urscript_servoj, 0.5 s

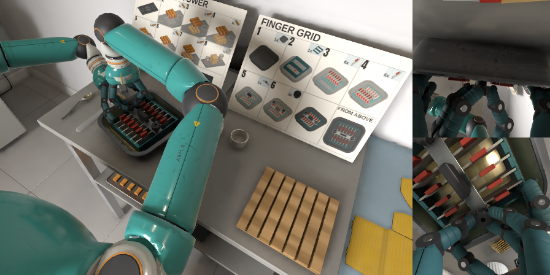R joints 126 33 -70 76 97 -98 -53, 537 36 65, 0 1 -100, -57 82 1, 15, tips 0 -16 145, 12 17 146, -12 15 145. L joints 115 58 -87 72 -19 75 0, 536 41 49, -40 -78 -48, 90 -43 -6, 126, tips 0 74 146, 12 -73 147, -12 -73 146. Torso joints 342. Camera 68 -328 594, 61 15 -78, 29 -96 4
servoj([2.2059, 0.5807, -1.2187, 1.3249, 1.6916, -1.7190, -0.9293]) # right
rq_move(225) # right
set_thumb([0.000, -0.016, 0.145]) # right
set_index([0.012, 0.017, 0.146]) # right
set_middle([-0.012, 0.015, 0.145]) # right
servoj([2.0027, 1.0187, -1.5223, 1.2634, -0.3280, 1.3132, 0.0021]) # left
rq_move(0) # left
set_thumb([0.000, 0.074, 0.146]) # left
set_index([0.012, -0.073, 0.147]) # left
set_middle([-0.012, -0.073, 0.146]) # left
set_torso([0.342])

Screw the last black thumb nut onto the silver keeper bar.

servoj([2.2252, 0.5917, -1.2549, 1.3335, 1.7224, -1.6969, 0.2630]) # right
rq_move(255) # right
set_thumb([0.000, 0.001, 0.138]) # right
set_index([0.012, 0.002, 0.141]) # right
set_middle([-0.012, 0.005, 0.141]) # right
servoj([2.0011, 1.0205, -1.5236, 1.2666, -0.3343, 1.3088, -0.0034]) # left
set_thumb([0.000, 0.073, 0.146]) # left
set_index([0.012, -0.071, 0.148]) # left
set_torso([0.340])
